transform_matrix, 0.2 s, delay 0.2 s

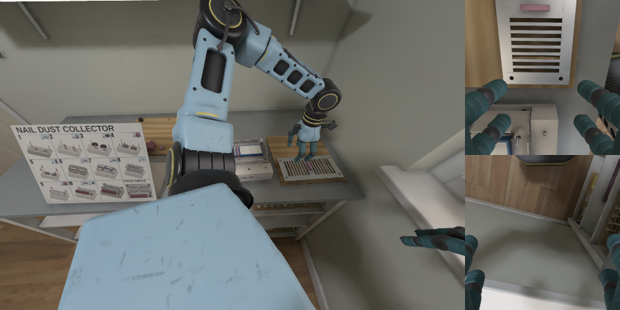R 412 -22 274, 0 0 -100, 0 100 0, 112, tips 19 -66 131, 19 66 131, -19 66 131, -19 -66 131. L 432 377 148, 0 0 -100, -23 -97 0, 62, tips 18 39 131, 19 -39 131, -19 -39 131, -19 39 131. Base. Head 72 49. Camera 79 75 577, 20 63 -75, 95 -30 0
right matrix: -1.000 0.000 -0.003 0.412 0.000 1.000 0.000 -0.022 0.003 0.000 -1.000 0.274; gripper: 0.112; thumb: 0.019 -0.066 0.131; index: 0.019 0.066 0.131; middle: -0.019 0.066 0.131; ring: -0.019 -0.066 0.131
left matrix: 0.974 -0.226 0.003 0.432 -0.226 -0.974 0.004 0.377 0.002 -0.005 -1.000 0.148; gripper: 0.062; thumb: 0.018 0.039 0.131; index: 0.019 -0.039 0.131; middle: -0.019 -0.039 0.131; ring: -0.019 0.039 0.131
base: 0.000 0.000 0.000
head: 1.262 0.851

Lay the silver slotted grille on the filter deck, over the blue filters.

right matrix: -1.000 0.000 -0.003 0.411 0.000 1.000 0.001 -0.024 0.003 0.001 -1.000 0.275
left matrix: 0.974 -0.226 0.003 0.432 -0.226 -0.974 0.005 0.376 0.002 -0.006 -1.000 0.148; index: 0.019 -0.040 0.131
base: 0.050 -0.046 0.000
